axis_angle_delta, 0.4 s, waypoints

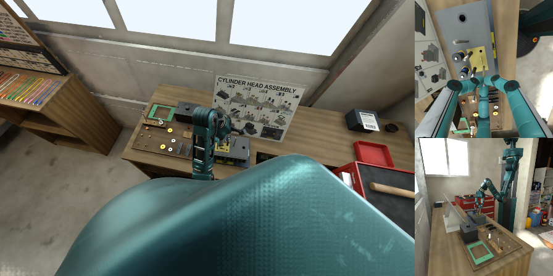R 305 -290 1021, -2 0 -100, -2 100 0, 1, tips 0 -9 152, 8 4 153, -8 5 152. Base. Head -39 61. Camera 81 -42 1649, 37 -30 -88, -63 -77 0

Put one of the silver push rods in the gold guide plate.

position: -0.1 0.0 -4.4; rotation: -0.47 -0.88 0.09 0.2; gripper: 0.0; thumb: 0.0 0.7 -0.3; index: -0.9 -0.5 -0.5; middle: 0.9 -0.5 -0.5
base: 0.0 0.0 0.1
